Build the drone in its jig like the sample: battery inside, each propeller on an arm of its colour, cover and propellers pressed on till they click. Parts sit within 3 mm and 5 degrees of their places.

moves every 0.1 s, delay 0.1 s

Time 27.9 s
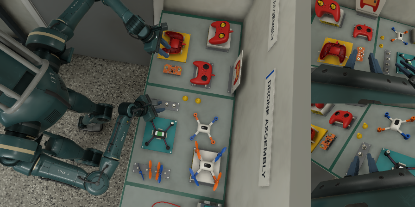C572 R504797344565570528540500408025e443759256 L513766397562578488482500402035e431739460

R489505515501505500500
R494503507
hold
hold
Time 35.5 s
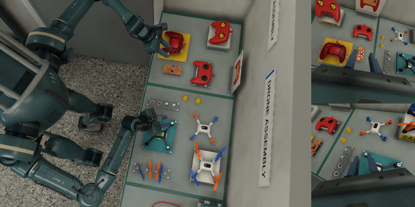C572 R510794327566571524534500406025e439756245 L512766397562578488482500402035e431739460

R496507543
R496509538500500499500
R497508528
R498506518
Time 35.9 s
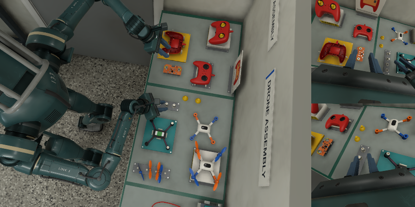C572 R508798345567570524534500406025e445759260 L513766397562578488482500402035e431739460

R500503508
R500501502
hold
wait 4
R505504501
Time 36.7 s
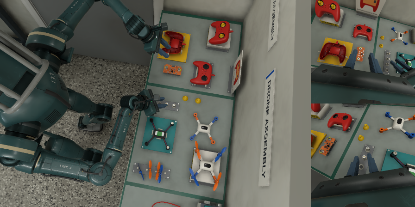C572 R508799348567570524534500406025e445760264 L512766397562578488482500402035e431739460

R509508503
R510511504
R508512503
R505513501
